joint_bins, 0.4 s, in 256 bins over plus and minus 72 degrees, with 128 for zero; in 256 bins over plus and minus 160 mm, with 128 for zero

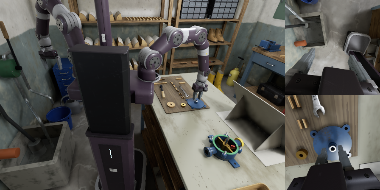R joints 61 51 28 80 -1 21 -78, 260 -555 61, 0 -1 -100, 29 -96 1, 32. L joints 60 13 28 102 0 37 -60, 239 498 263, 0 0 -100, 0 -100 0, 94. Torso joints 805. Base. Camera -704 -206 716, 82 6 -56, 8 -100 2

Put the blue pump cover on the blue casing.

128 129 128 127 128 127 129 88 128 128 128 128 128 128 128 255 128 128 128 128
